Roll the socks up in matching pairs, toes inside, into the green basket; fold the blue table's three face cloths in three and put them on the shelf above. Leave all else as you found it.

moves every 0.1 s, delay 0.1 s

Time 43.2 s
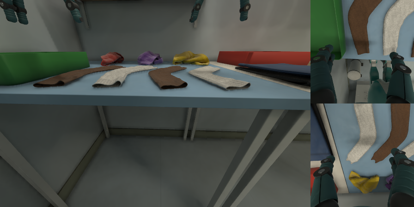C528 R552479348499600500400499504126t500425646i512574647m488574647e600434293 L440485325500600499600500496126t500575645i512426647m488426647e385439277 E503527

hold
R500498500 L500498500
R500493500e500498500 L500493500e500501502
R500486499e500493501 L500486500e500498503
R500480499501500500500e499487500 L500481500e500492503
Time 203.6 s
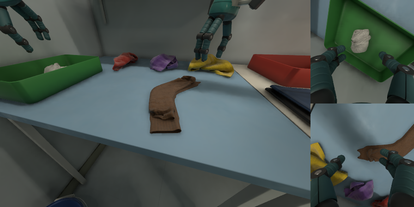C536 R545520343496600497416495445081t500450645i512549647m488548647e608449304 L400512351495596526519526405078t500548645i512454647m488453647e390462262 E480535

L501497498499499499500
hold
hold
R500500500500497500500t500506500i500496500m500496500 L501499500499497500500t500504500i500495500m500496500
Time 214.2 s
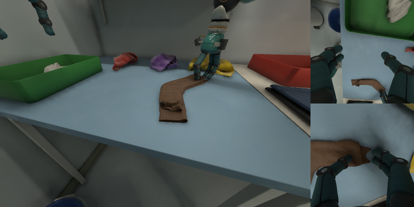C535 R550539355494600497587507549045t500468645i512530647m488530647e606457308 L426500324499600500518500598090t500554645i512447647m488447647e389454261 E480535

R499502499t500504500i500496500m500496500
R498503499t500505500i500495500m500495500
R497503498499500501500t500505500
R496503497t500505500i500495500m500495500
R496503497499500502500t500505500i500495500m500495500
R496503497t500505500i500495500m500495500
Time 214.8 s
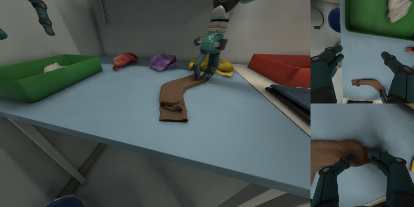C535 R549539354494600497587507549036t500473645i512526646m488526646e606457309 L426500324499600500518500598090t500554645i512447647m488447647e389454261 E480535

R497503498498500501500t500505500i500495500m500496500
R497503498t500505500i500496500m500496500
R497502498499500501500t500505500i500496500m500496500
R497502497t500505500i500496500m500496500
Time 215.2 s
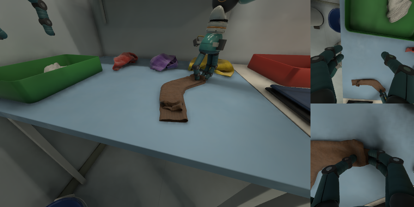C535 R548539354492600495587509549023t500480645i512520646m488521646e605458309 L426500324499600500518500598090t500554645i512447647m488447647e389454261 E480535

R497502497499500501500t500505500i500496500m500496500
R497502498t500505500i500496500m500496500
R497502498t500504500i500496500m500496500
R498501498t500504501i500496501m500496501e498497501
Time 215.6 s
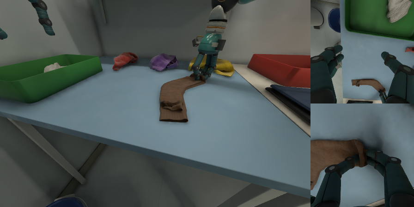C535 R547539353491599495587510549012t500487645i512515646m488516646e605458309 L426500324499600500518500598090t500554645i512447647m488447647e389454261 E480535

R498501498t500504501i500496501m500496501
R497501498t500504500i500495500m500496500
Rt500505500i500494500m500494500
R499501499t500505500i500494500m500494500
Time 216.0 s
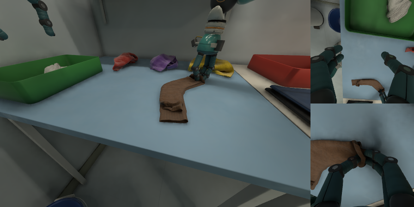C536 R544543353491599495586510550003t500491645i512512647m488513647e603462311 L425505324499600500517500599090t500554645i512447647m488447647e388459260 E480535

Rt500505500i500494499m500494499
Rt500500499i500492499m500492499
hold
Rt500504498i500496498m500496498
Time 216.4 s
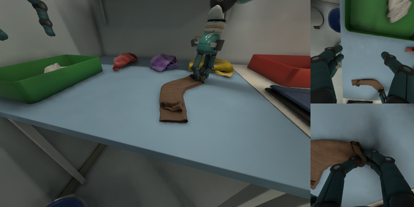C536 R543543353491599495586510550000t500490646i512507648m488508648e603462311 L425505324499600500517500599090t500554645i512447647m488447647e388459260 E480535

Rt500509497i500495497m500495497
Rt500513496i500493496m500493496
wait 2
R501500500501500499500
R500498500502500498500
R499495500503500495500
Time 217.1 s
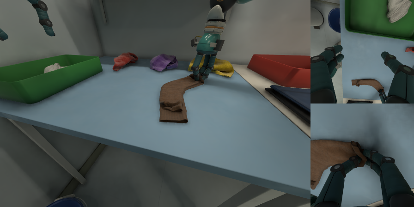C536 R543543352492600495586510550000t500493646i512508648m488509648e603462311 L425505324499600500517500599090t500554645i512447647m488447647e388459260 E480535

R498492500504500493500
R497491499505500491500
R496491498506500490500
R495491497506500489500
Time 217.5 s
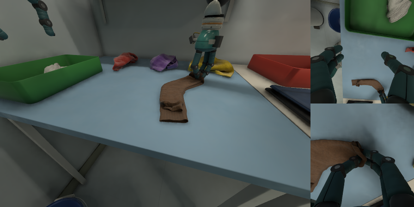C536 R543540352501600501587499550000t500493646i512509648m488509648e601460312 L425505324499600500517500599090t500554645i512447647m488447647e388459260 E480535

R495492497507500488500
R494494497507500487500
R493495496507500487500
R492497496507500488500
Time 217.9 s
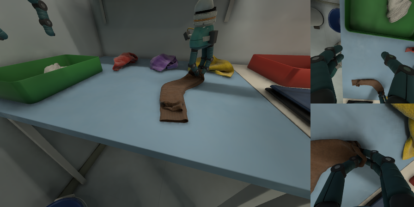C536 R541537351519598511584478549000t500494646i512509648m488510648e595459315 L425505324499600500517500599090t500554645i512447647m488447647e388459260 E480535

R492499496507500488500
R492500496507500487500
R492500495507500487500
R492501495507500488500
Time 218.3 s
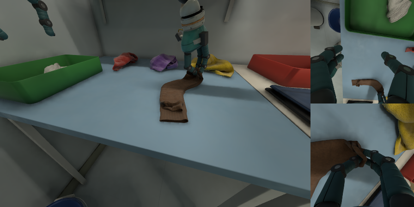C536 R538536349539589522577455545000t500494646i512509648m488510648e583461321 L425505324499600500517500599090t500554645i512447647m488447647e388459260 E480535

R492501496508499488500e473502508
R492502496508500488500e471503508
R492503495506500489500e469502507
R492506495505500490500e470499505
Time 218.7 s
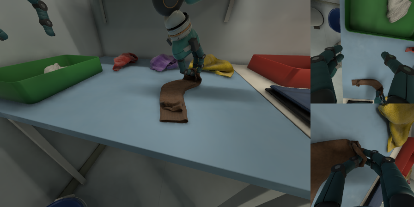C536 R535537348554578532568438539000t500494646i512509648m488510648e570463324 L425506324499600500517500599090t500554645i512447647m488447647e388460260 E480535

R493505496505500491500e471496503
R494507496504500492500e473499502
R494507496504500493500e476502502
R493506496504500494500e478502501
